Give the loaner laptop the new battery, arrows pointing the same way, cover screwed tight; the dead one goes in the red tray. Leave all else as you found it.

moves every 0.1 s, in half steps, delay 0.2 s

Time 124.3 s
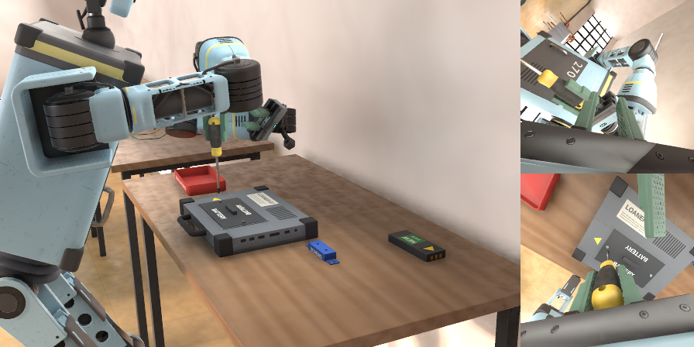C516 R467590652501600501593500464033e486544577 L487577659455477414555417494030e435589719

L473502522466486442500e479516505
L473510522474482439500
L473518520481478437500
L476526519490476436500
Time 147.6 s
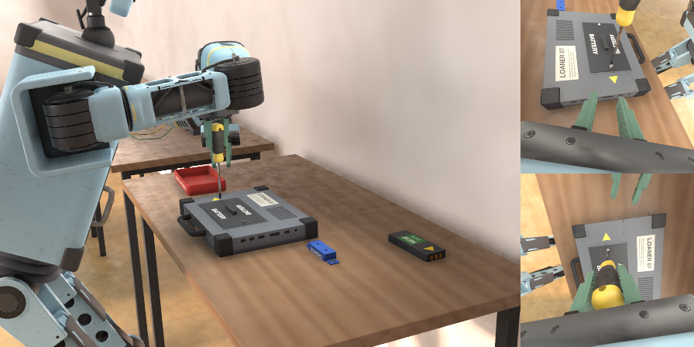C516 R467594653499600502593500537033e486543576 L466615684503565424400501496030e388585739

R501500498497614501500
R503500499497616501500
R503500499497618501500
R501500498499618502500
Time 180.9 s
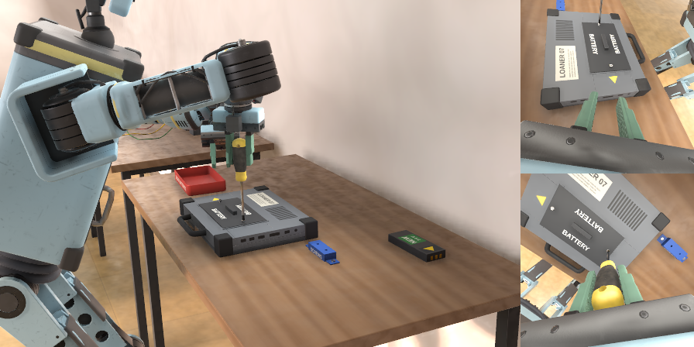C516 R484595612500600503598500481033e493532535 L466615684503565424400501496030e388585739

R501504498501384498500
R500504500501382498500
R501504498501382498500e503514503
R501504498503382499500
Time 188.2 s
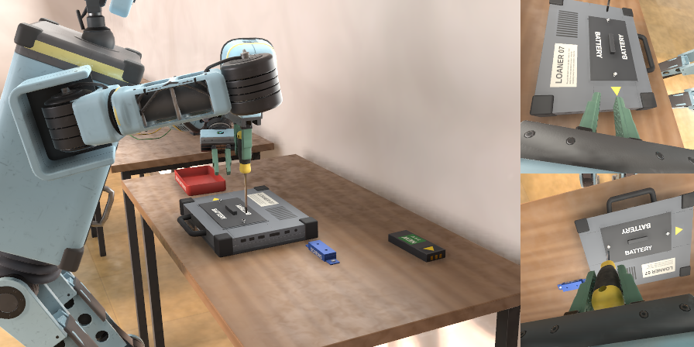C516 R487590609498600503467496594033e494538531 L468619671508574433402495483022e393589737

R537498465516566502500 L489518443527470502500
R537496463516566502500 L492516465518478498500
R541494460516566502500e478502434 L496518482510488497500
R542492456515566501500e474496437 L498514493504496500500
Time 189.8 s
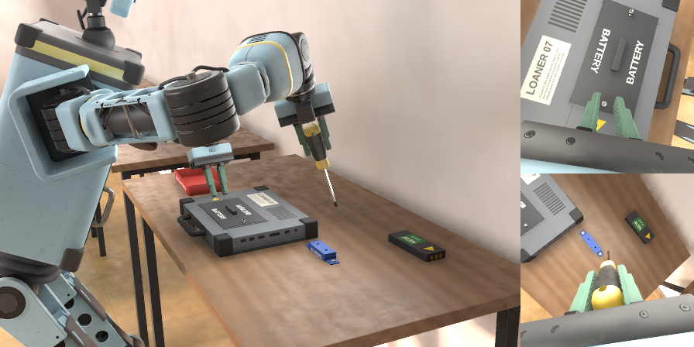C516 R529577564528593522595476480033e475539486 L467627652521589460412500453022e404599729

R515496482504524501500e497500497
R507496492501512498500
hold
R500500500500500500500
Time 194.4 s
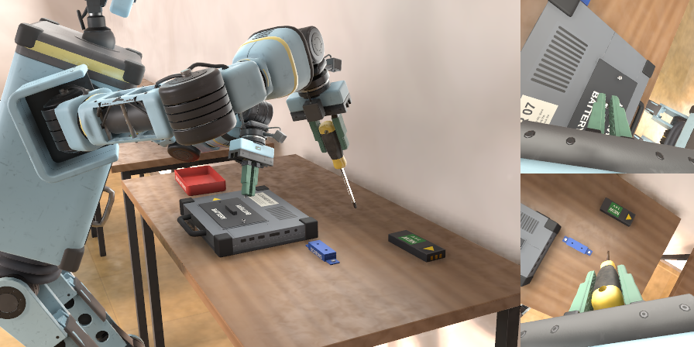C516 R534575558531593518587479456033e475538486 L488620626488587452429459443008e441601701

L588530413526468465500
L592542425522472453500
L585548444511480453500
L574546462502488460500
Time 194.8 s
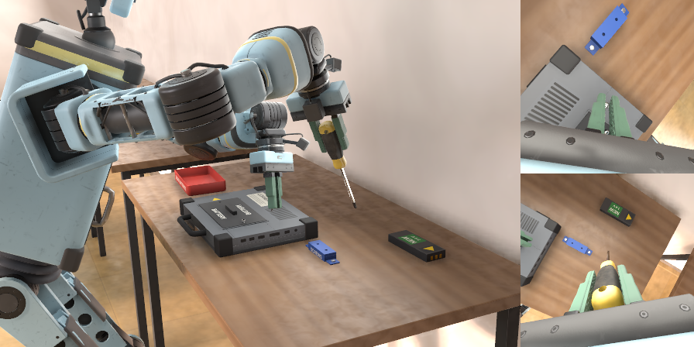C516 R534575558531593518587479456033e475538486 L505623605508595469441479422008e455595680

L553538477499494474500
L535528485499498487500
L517516494498500493500
hold
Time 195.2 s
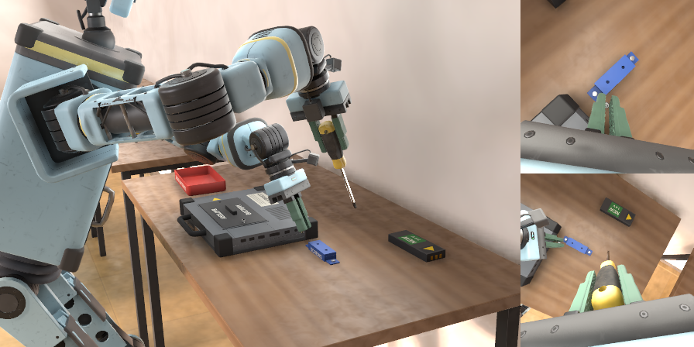C516 R534575558531593518587479456033e475538486 L522633595537590476447500415008e456596669

hold
hold
L502500501
L505500498
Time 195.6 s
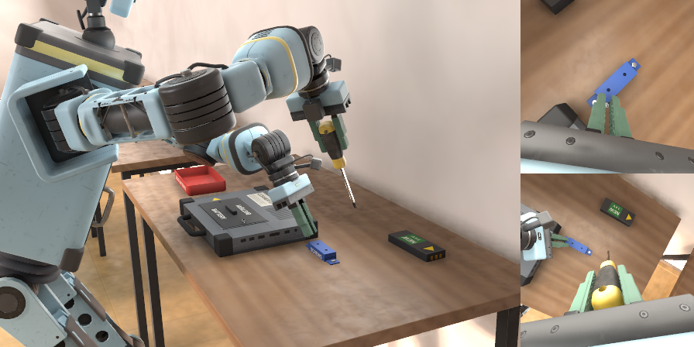C516 R534575558531593518587479456033e475538486 L523634595539589476447500415008e456597669

L508500495
L509500493
L509500493
L509502493
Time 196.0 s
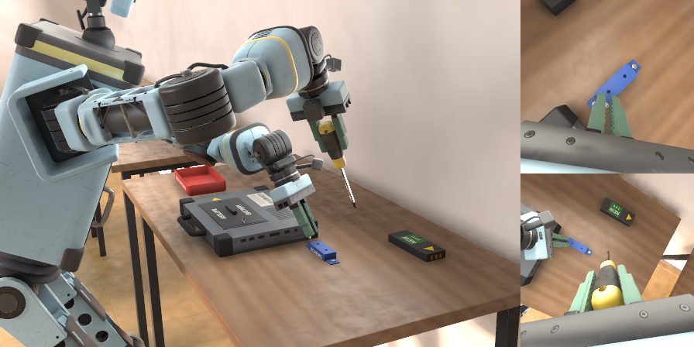C516 R534575558531593518587479456033e475538485 L524634594538589476447500415008e457596668

L509502493
L509502493
L508500495
L508502495
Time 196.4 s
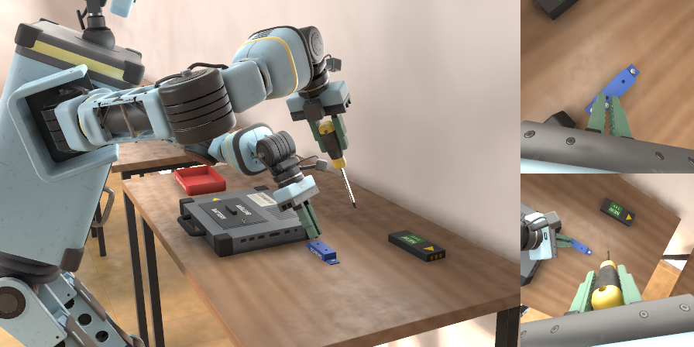C516 R534575558531593518587479456033e475538486 L526634593538589476447500415008e457595666

L508504495
L506506496
L503508499
L500508500
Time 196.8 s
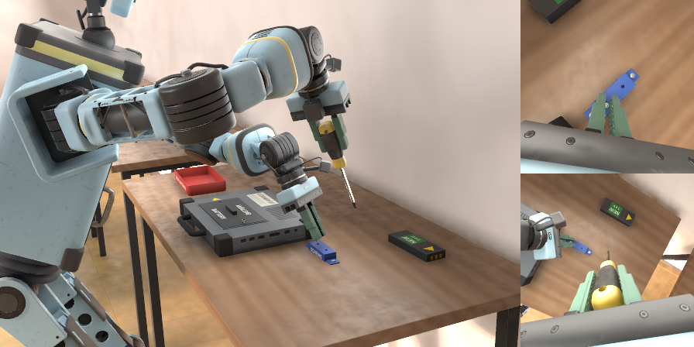C516 R534575558531593518587479456033e475538486 L528635591538589476447500415008e458595664

L499506502
L499506502
L500508500
L500508500
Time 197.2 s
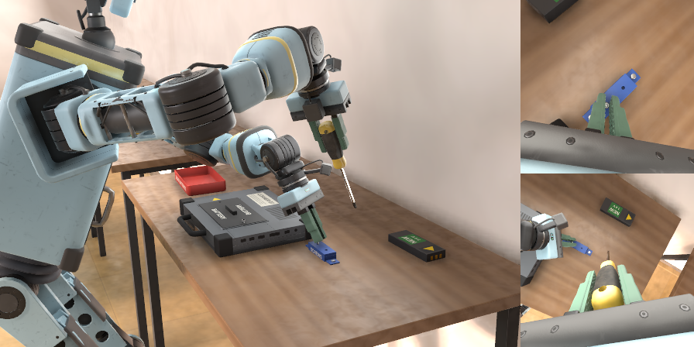C516 R534575558531593518587479456033e475538486 L528637591539589476447500415008e457595664

L498508499
hold
hold
L500500500
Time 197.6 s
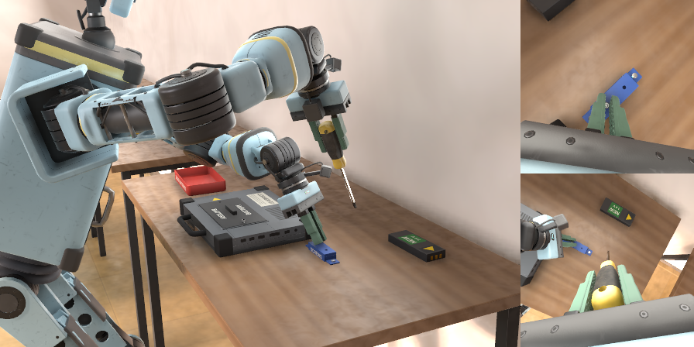C516 R534575558531593518587479456033e475538486 L528638591539589476447501415008e457596664

hold
hold
hold
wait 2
L500500500500500500514
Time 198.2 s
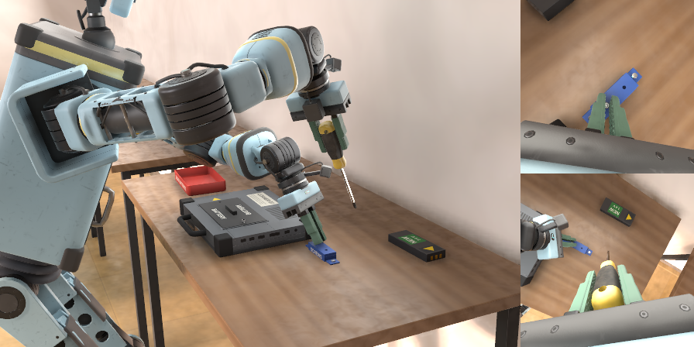C516 R534575558531593518587479456033e475538485 L528638591538589476447500415008e457595663

hold
hold
hold
L497490501
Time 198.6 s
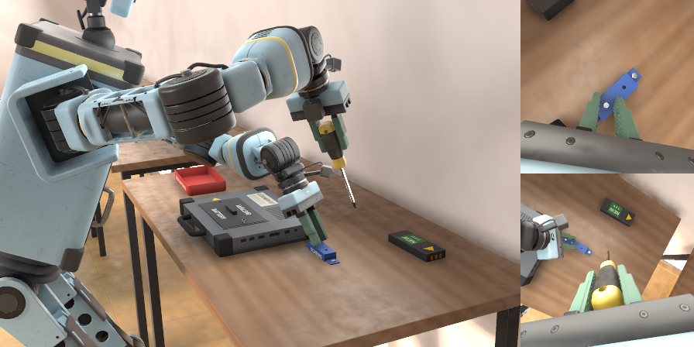C516 R534575558531593518587479456033e475538485 L528638591538589476447500415022e457595663

L494470504
L474458514
L441460533
L412470546500498500500
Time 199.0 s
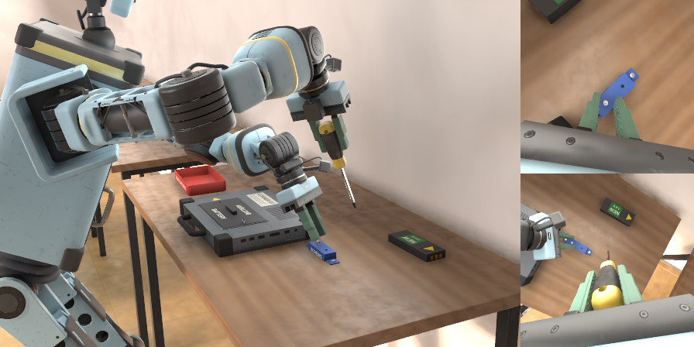C516 R534575558531593518587479456033e475538485 L527633592539589476447500415022e458595664

L398480551
L393488552
L394490550
L403492547
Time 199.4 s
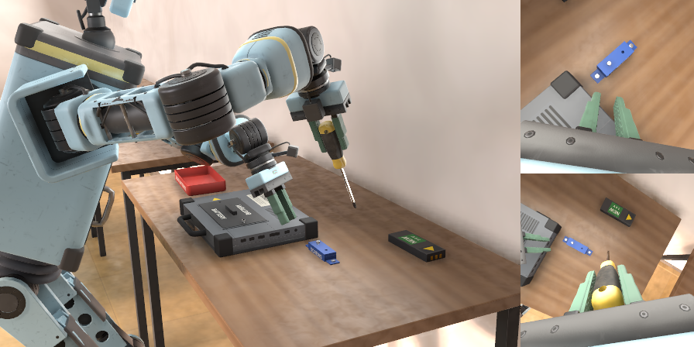C516 R534575558531593518587479456033e475538485 L505627603540589476447500415022e451600683

L416496541
L437504532
L461514519501502503500
L482516508
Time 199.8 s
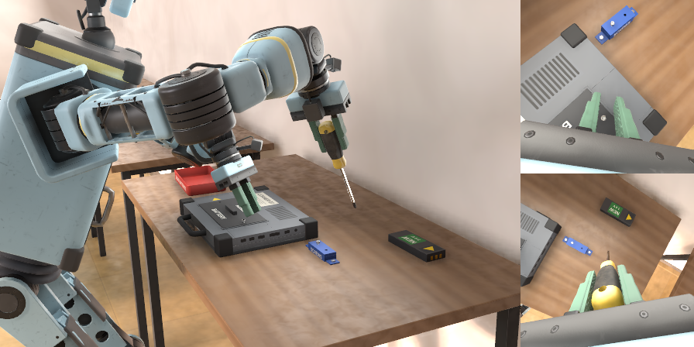C516 R534575558531593518587479456033e475538485 L487626612540589476447501415022e443604694

L495510502
hold
hold
hold
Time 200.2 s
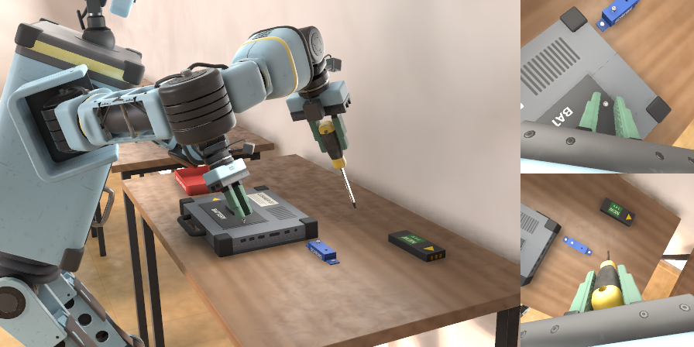C516 R534575558531593518587479456033e475538485 L485628613539589476447500415022e441605695

L500502500
L500506500
L501508498
L501510498
L500510500
L500508500
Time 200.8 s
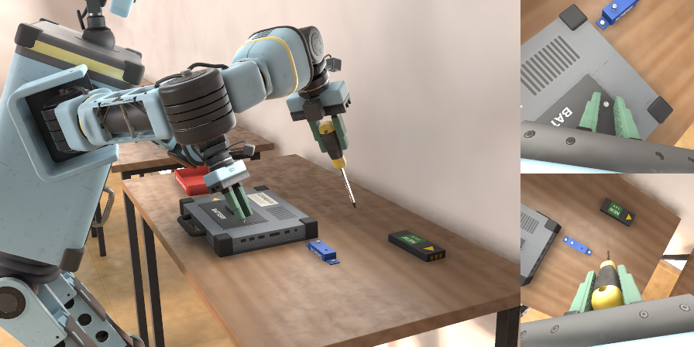C516 R534575558531593518587479456033e475538486 L485629613539589476447501415022e441605695

L500506500
L498506499
L500500500
hold
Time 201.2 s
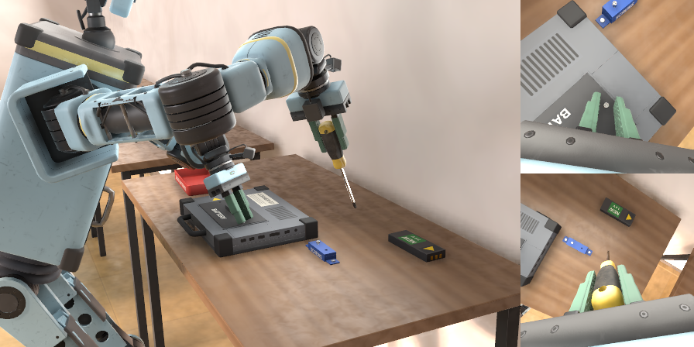C516 R534575558531593518587479456033e475538486 L485631613539589476447501415022e440606696

hold
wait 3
L500500500500500500478
hold
hold
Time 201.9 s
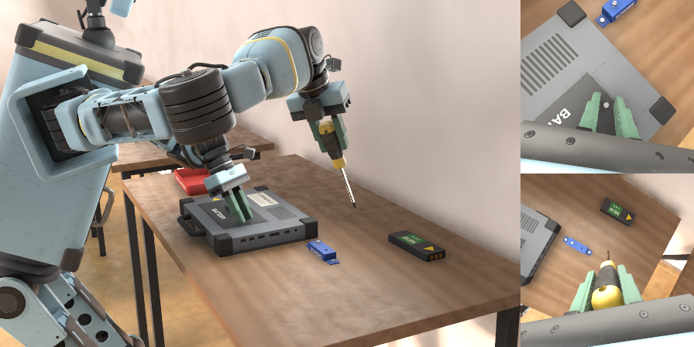C516 R534575558531593518587479456033e475538486 L485631613539589476447500415022e440606695

hold
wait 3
L500496500
L500494500
L500492500
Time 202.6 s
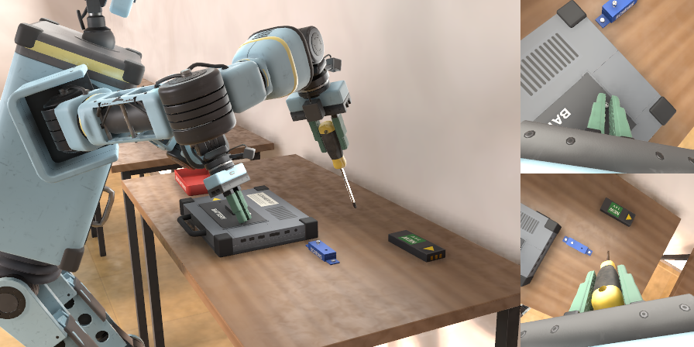C516 R534575558531593518587479456033e475538485 L485631613539589476447501415008e440606695

L500490500
L500490500
L500490500
hold
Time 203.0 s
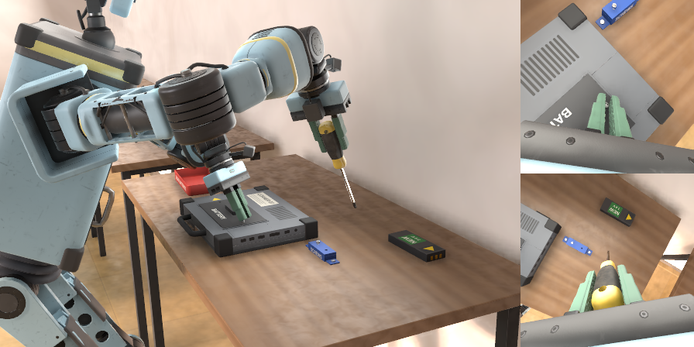C516 R534575558531593518587479456033e475538485 L485629613539589476447500415008e441605695

hold
L503498499
L514488490498502499500
L533480480497504501500
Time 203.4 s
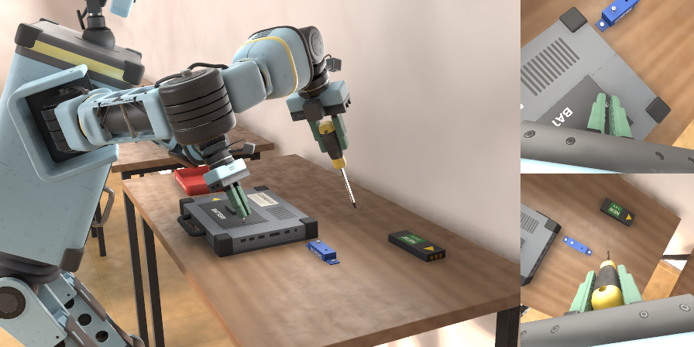C516 R534575558531593518587479456033e475538485 L485628613539589476447500415008e442605695

L563484462499506502500
L589496444500508500500
L602506433501508498500
L605510430501506498500
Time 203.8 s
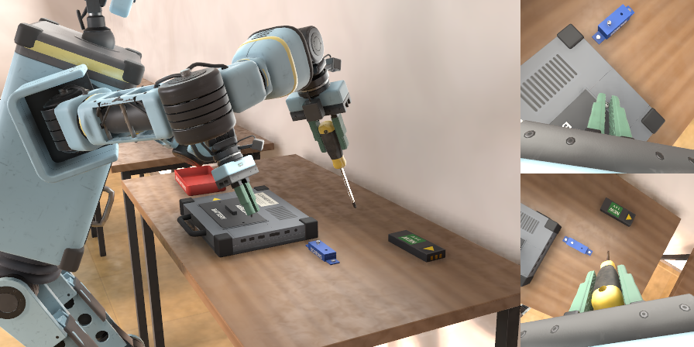C516 R534575558531593518587479456033e475538486 L493625608537589474445499417008e447602690

L605514430501504498500
L602518432
L589522439499502497500
L572526450
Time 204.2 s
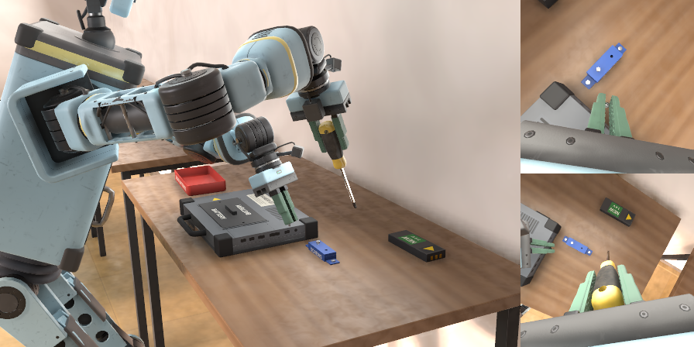C516 R534575558531593518587479456033e475538486 L515627594536590473441500420008e456596673

L548530469
L526528482
L511518493
hold
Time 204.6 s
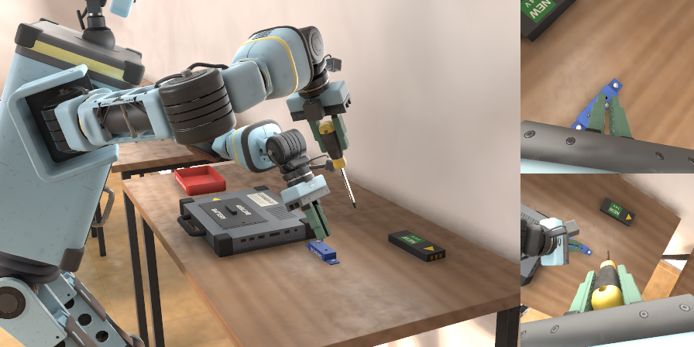C516 R534575558531593518587479456033e475538486 L530633583536589473440499420008e460590656

hold
hold
hold
L500504500
L500508500
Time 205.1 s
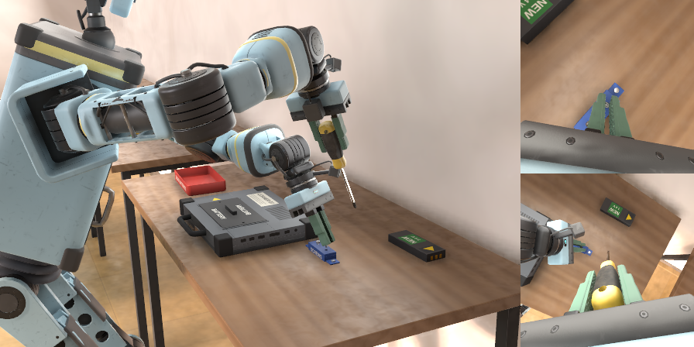C516 R534575558531593518587479456033e475538486 L532635582536589473440500420008e460590654

L498508499
L500508500
L500508500
L500506500
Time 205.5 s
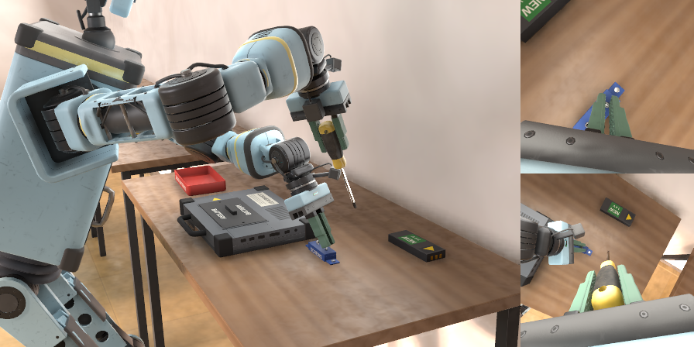C516 R534575558531593518587479456033e475538485 L532636582536589473440500420008e460590654

L500506500
L500508500
L500508500
hold
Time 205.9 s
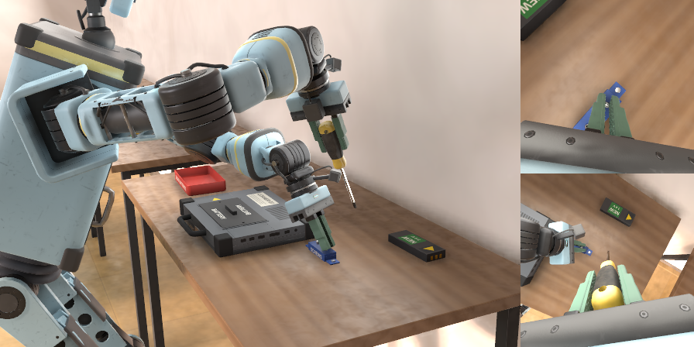C516 R534575558531593518587479456033e475538486 L532638582536589473440500420008e459591654

L500500500
hold
hold
hold
hold
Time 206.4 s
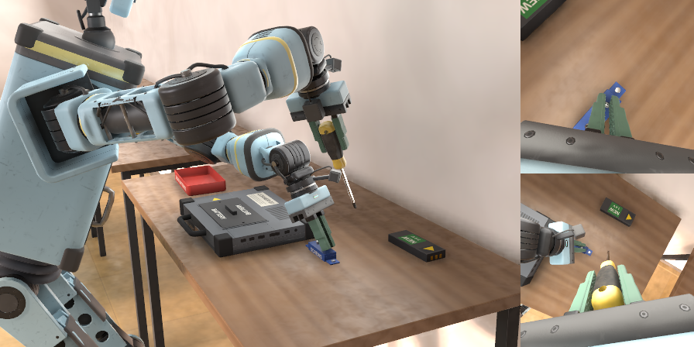C516 R534575558531593518587479456033e475538485 L532638582536589473440500420008e459591654

hold
L500500500500500500514
hold
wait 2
L497494503500500500510
